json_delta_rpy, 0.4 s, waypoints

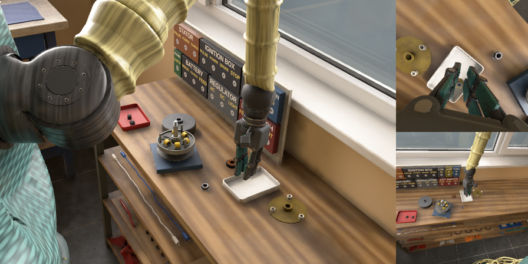R 508 -557 72, -8 8 -99, 61 79 1, 17. Base. Camera -564 -397 898, 84 -2 -55, -1 -100 2

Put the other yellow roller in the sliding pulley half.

{"arm": {"position": {"x": -20.1, "y": 23.0, "z": 1.1}, "rotation": {"roll": 8.7, "pitch": 11.0, "yaw": -33.5}, "grip": 0.10}}
